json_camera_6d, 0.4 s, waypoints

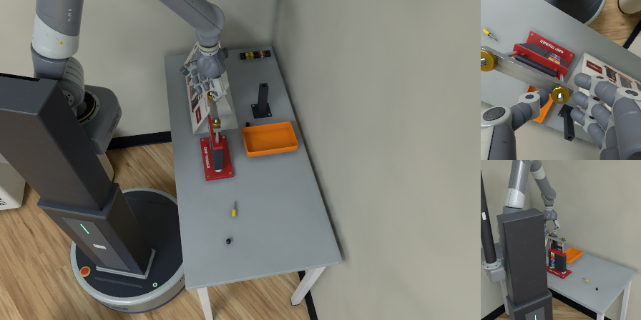R -99 -234 1246, -3 55 84, -56 -70 44, 35, tips 0 -30 176, 30 28 178, 0 29 178, -30 28 178. Base. Camera 1981, 3 -55 -84
{"arm": {"position": [-0.099, -0.234, 1.246], "rotation": [-0.831, 0.452, -0.324, -0.556, -0.704, 0.443], "gripper": 0.035, "thumb": [0.000, -0.030, 0.176], "index": [0.030, 0.028, 0.178], "middle": [0.000, 0.029, 0.178], "ring": [-0.030, 0.028, 0.178]}, "base": [0.000, 0.000, 0.000]}

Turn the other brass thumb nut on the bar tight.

{"arm": {"position": [-0.099, -0.233, 1.247], "rotation": [-0.200, 0.816, -0.543, -0.979, -0.181, 0.088], "gripper": 0.030, "thumb": [0.000, -0.027, 0.176], "index": [0.030, 0.024, 0.178], "middle": [0.000, 0.025, 0.178], "ring": [-0.030, 0.025, 0.178]}, "base": [0.000, 0.000, 0.000]}
